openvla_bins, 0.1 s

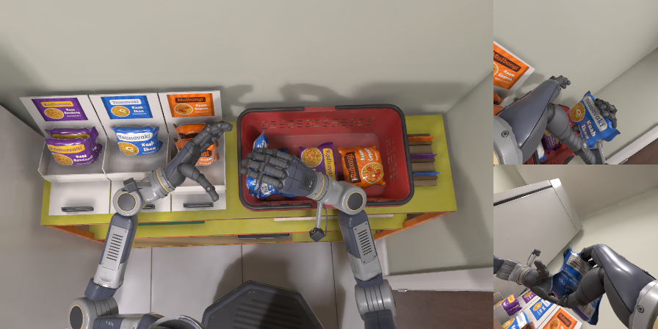R 8 14 975, -92 -28 26, -22 -15 -96, 75, tips 16 -5 124, 21 85 126, 4 86 125, -12 81 121, -28 83 109. L -46 -6 989, 97 14 -19, -16 98 -12, 96, tips 15 33 110, 21 -126 110, 4 -127 112, -12 -127 108, -30 -122 87. Base. Camera 2061, 0 -26 -96

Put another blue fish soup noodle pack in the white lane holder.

128 128 128 128 128 128 192 128 128 128 128 128 128 128 128 128 128 128 128 128 128 128 130 128 127 128 128 128 255 128 128 127 128 128 128 128 127 127 128 127 127 128 127 127 128 128 128
